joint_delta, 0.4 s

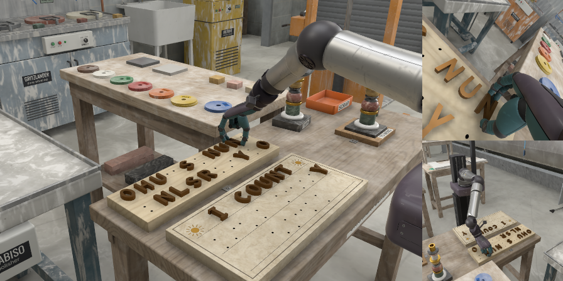R joints 5 83 -39 46 88 46 -80, 762 -156 45, 0 0 -100, 95 31 0, 44, tips 15 16 125, 24 77 126, 6 74 125, -10 40 66, -21 39 59. Torso joints 765. Base. Camera -52 713 601, 66 -62 -43, -68 -73 1

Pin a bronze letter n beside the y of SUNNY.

R500501500500499500501485t500504499i500497499m500497499r500500500l500500500 B500500500
